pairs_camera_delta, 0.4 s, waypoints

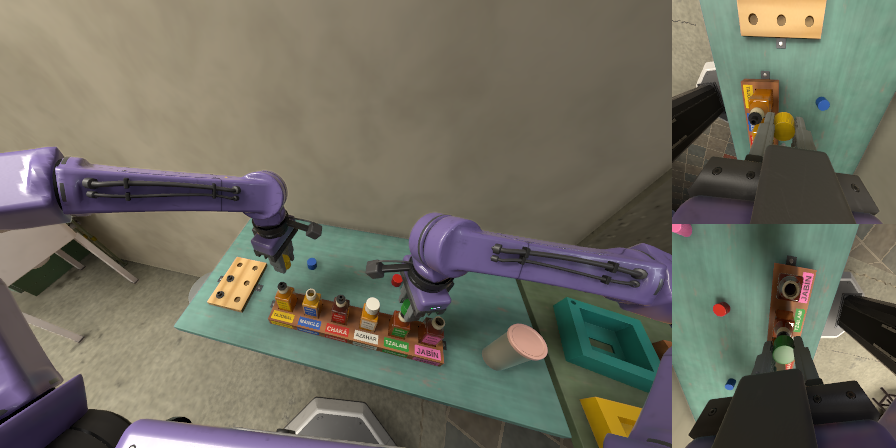R 151 171 462, 0 69 72, 10 72 -69, 28. L -126 91 543, 1 69 73, 38 -67 63, 28. Base. Head 5 46. Camera 1361, 0 -69 -72

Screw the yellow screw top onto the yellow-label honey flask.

R: position x=+0 y=+0 z=+0 rotation rx=+0.1 ry=+0.0 rz=+0.0 grip=-10 | L: position x=-3 y=+31 z=-35 rotation rx=-0.3 ry=-2.3 rz=-1.5 grip=-10 | base forward=+0 left=+0 turn_left=+0.0 | head pan=+0.1 tilt=+0.0
